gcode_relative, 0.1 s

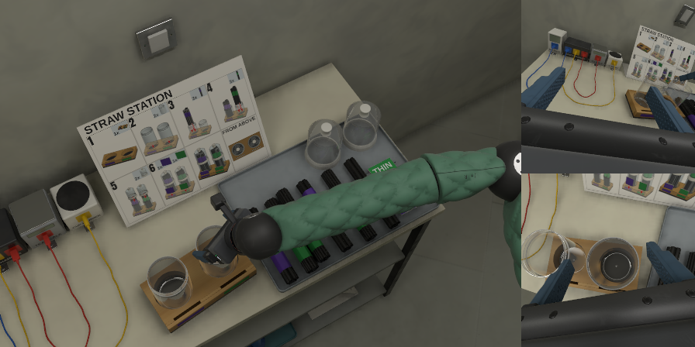R 862 29 191, 57 19 -80, 32 -95 1, 99. L 656 419 244, 97 -19 -12, -18 -98 8, 110. Base. Camera 379 234 1407, 39 -27 -88, -59 -81 -2

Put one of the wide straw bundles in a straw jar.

T1 G91 G1 X-0.1 Y0.0 Z1.0
